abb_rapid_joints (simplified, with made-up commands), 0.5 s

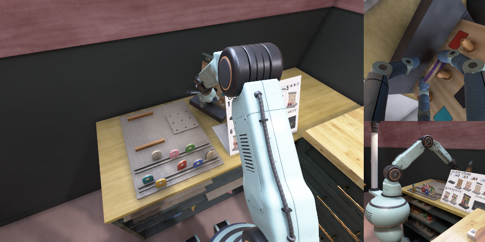R joints 13 40 85 147 -26 -104, 625 -219 88, 33 -35 -87, 40 -79 47, 39, tips 0 -17 147, 28 15 149, -29 16 150. Torso joints 270. Base. Camera 45 180 697, 61 -25 -75, -38 -92 0
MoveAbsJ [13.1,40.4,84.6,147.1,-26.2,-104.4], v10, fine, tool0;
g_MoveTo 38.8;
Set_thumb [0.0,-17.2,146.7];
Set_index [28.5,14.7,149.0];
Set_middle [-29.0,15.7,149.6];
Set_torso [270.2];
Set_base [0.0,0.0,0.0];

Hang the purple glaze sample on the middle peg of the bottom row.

MoveAbsJ [9.5,42.5,90.0,98.1,-28.8,-52.4], v400, fine, tool0;
g_MoveTo 24.0;
Set_index [21.6,14.0,147.6];
Set_middle [-21.8,14.6,148.2];
Set_base [0.0,-0.2,0.0];
